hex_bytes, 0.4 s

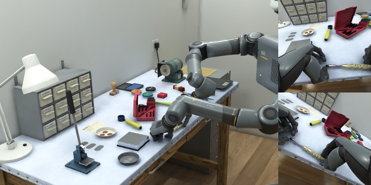R 173 743 1567, -8 99 -11, -78 0 62, 7, tips 17 32 123, 24 56 124, 6 55 124, -14 43 56. L 80 758 1460, 25 88 41, 94 -12 -32, 6, tips 17 -30 108, 25 -62 109, 6 -44 75, -13 -40 67. Camera 760, -1 35 94, 100 4 0

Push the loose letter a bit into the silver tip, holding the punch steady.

800800800800800800FFF80080080080080080080080080080080080084A82383C8107FF7E6EE1800800800800800800800800800800800800
